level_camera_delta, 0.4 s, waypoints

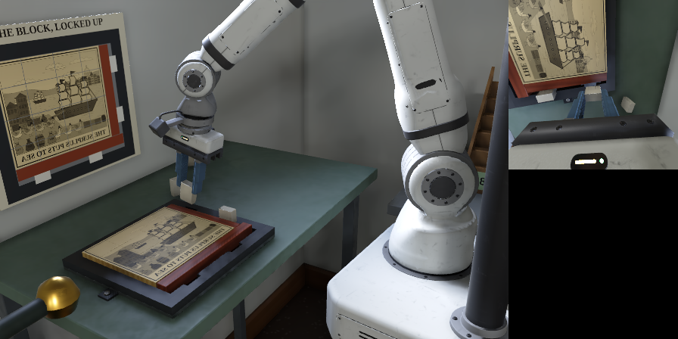R -142 382 900, -17 98 12, -81 -21 55, 29. Base. Camera 461, -1 37 93, 100 4 0

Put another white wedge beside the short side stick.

R500508501499500500491 B500500500
